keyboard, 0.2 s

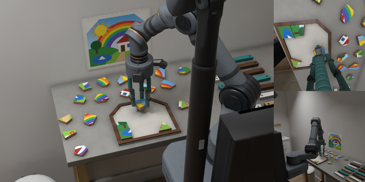R -10 1107 1257, 1 100 -1, -79 1 61, 44. Base. Camera 1947, -1 64 77, 100 2 0

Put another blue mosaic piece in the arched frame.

> a35 f6 w5 q2 x9
